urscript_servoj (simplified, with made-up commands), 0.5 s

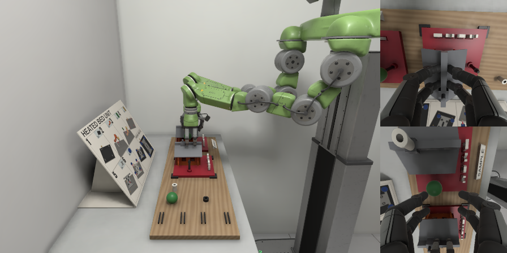R joints 4 1 78 30 126 140 -56, 557 -234 156, 0 0 -100, -100 3 0, 59, tips 18 -38 147, 18 37 147, -18 38 147, -18 -38 147. L joints -29 28 58 12 41 -121 -21, 568 -74 136, 0 0 -100, 3 100 0, 6, tips 18 11 146, 18 -11 146, -18 -11 146, -18 12 146. Torso joints 799. Base. Camera 596 977 582, -2 -94 -33, -100 2 -1
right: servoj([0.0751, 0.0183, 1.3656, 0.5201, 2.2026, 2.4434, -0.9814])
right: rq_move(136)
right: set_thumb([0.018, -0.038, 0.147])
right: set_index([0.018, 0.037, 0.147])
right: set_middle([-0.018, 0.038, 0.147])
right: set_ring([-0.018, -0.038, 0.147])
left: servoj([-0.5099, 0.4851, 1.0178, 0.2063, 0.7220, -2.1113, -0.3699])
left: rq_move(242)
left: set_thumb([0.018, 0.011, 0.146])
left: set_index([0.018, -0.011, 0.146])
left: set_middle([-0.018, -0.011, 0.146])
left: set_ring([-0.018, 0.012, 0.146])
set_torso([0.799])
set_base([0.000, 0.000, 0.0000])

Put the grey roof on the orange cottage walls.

right: servoj([0.0754, 0.0194, 1.3644, 0.5197, 2.2030, 2.4431, -0.9813])
right: rq_move(135)
right: set_index([0.018, 0.038, 0.147])
left: servoj([-0.5102, 0.4782, 0.9970, 0.2178, 0.7063, -2.0836, -0.3856])
left: rq_move(255)
left: set_thumb([0.018, -0.002, 0.140])
left: set_index([0.018, 0.010, 0.137])
left: set_middle([-0.018, 0.010, 0.136])
left: set_ring([-0.018, -0.009, 0.137])
set_base([0.000, 0.000, 0.0001])
